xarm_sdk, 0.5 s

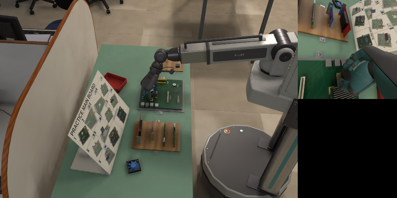R 603 306 67, -2 -13 -99, 28 95 -13, 29, tips 15 26 122, 24 69 123, 7 69 123, -8 31 78, -18 32 70. Base. Camera 96 1384 1228, 31 -63 -71, -90 -44 0
arm.set_servo_cartesian([603.3, 306.5, 67.3, -172.6, 0.8, 163.4])
arm.set_gripper_position(260)
arm.move_thumb(15.1, 25.6, 121.8)
arm.move_index(23.6, 68.8, 122.7)
arm.move_middle(6.7, 69.4, 122.7)
arm.move_ring(-8.4, 31.2, 78.5)
arm.move_little(-18.1, 32.2, 70.3)
base.move(0.0, 0.0, 0.0)

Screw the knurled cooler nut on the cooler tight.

arm.set_servo_cartesian([603.8, 305.0, 67.1, -172.7, -0.2, 226.2])
arm.set_gripper_position(258)
arm.move_thumb(15.1, 25.0, 121.8)
arm.move_index(23.6, 68.9, 122.7)
arm.move_middle(6.8, 69.4, 122.6)
arm.move_ring(-8.4, 31.1, 78.1)
arm.move_little(-17.9, 32.4, 70.8)
base.move(0.0, -0.1, 0.0)
